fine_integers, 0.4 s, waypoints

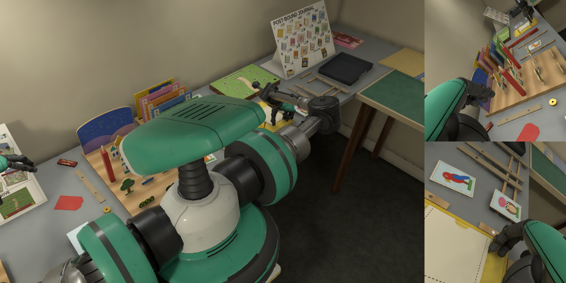R 375 -707 19, 0 0 -100, -13 -99 0, 50, tips 16 13 124, 24 78 125, 6 79 125, -10 40 66, -21 39 60. L 485 291 260, 7 -26 -96, -23 93 -27, 96, tips 15 12 123, 21 -106 124, 4 -106 125, -13 -107 122, -28 -104 102. Base. Camera -331 274 992, 56 -47 -68, -65 -76 0
37503,-70682,1870,-31326,2053,2,5039,1550,1338,12422,2391,7815,12534,577,7941,12504,-981,4028,6612,-2142,3905,5968,48460,29130,26018,-3783,30571,-4135,9600,1503,1198,12309,2108,-10565,12424,401,-10619,12530,-1253,-10691,12154,-2813,-10436,10222,0,0,0

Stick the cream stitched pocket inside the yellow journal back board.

39045,-72181,3876,-30736,908,13,4992,1523,1394,12426,2407,7861,12534,573,7938,12503,-985,4030,6575,-2175,3903,5978,48478,29133,26015,-3784,30573,-4134,9600,1501,1197,12309,2112,-10565,12424,401,-10618,12530,-1257,-10691,12154,-2817,-10435,10223,22,0,-5
